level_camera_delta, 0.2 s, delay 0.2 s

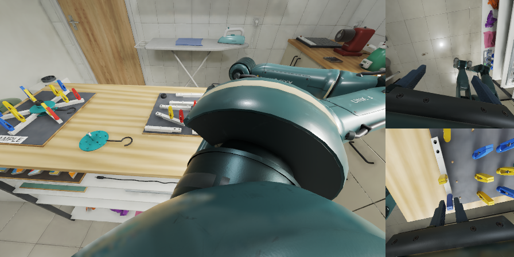R 140 383 412, -1 100 0, 9 0 100, 21. L -375 292 -258, 0 100 0, 43 0 90, 110. Base. Head -65 45. Camera 457, 0 70 71, 100 0 0

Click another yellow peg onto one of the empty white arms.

R500491500500500500503 L500500500 B500500500
